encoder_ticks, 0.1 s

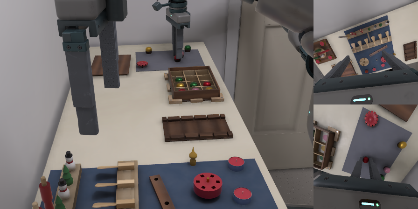R joints 131 66 -121 103 107 -93 8, 533 -467 30, 0 0 -100, 42 -91 0, 24. L joints 151 36 -138 63 132 -108 13, 583 431 303, 0 0 -100, 0 -100 0, 128. Torso joints 391. Base. Camera 438 910 563, 11 -87 -48, -99 -12 -3
3544,2803,667,3217,3261,984,2134,24,3761,2463,478,2763,3545,824,2192,128,391,0,0,2048

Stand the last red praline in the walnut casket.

3547,2802,669,3214,3264,979,2134,24,3761,2463,478,2763,3545,824,2192,128,391,0,0,2048
